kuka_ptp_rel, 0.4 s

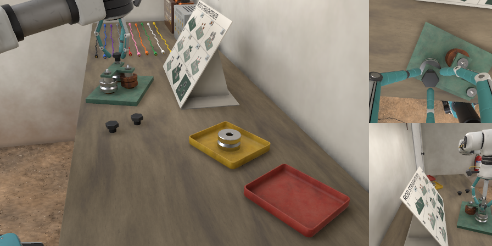R joints 107 7 -88 63 -83 97 18, 602 100 116, 0 0 -100, -77 -64 0, 43, tips 0 -28 199, 24 14 200, -24 14 200. Torso joints 254. Base. Camera 72 -1002 465, 53 71 -46, 80 -60 0

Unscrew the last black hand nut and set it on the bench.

PTP_REL {A1 0.67, A2 0.26, A3 -1.18, A4 0.40, A5 1.01, A6 -0.91, A7 47.87}
GRIP(43.5)
